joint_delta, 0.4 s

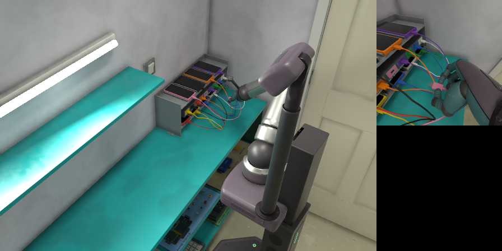R joints 82 47 40 103 49 -20 -24, 470 -439 967, 55 6 -83, 11 -99 0, 4, tips 18 33 106, 18 59 108, 7 44 66, -10 42 59, -21 41 53. Torso joints 726. Base. Camera -342 1022 2165, 46 -61 -64, -79 -61 1

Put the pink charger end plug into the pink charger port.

R367590453364589471444496t500505498i501495497m500501497r500501498l500501498 B500500500
